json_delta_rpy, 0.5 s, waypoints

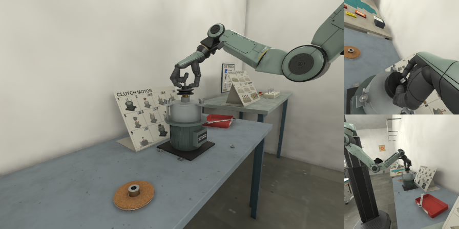R 239 621 275, -5 10 -99, -45 88 11, 16, tips 22 31 129, 23 79 130, 8 53 90, -13 49 80. Base. Camera -434 366 337, 88 42 -24, 42 -91 -4

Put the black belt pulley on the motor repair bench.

{"arm": {"position": {"x": 0.2, "y": 0.2, "z": 8.1}, "grip": 0.00, "thumb": {"thumb_x": 1.2, "thumb_y": 12.1, "thumb_z": -3.6}, "index": {"index_x": 2.2, "index_y": -13.0, "index_z": -4.5}, "middle": {"middle_x": 0.0, "middle_y": 0.1, "middle_z": -8.6}, "ring": {"ring_x": 0.0, "ring_y": 0.1, "ring_z": -6.0}}}
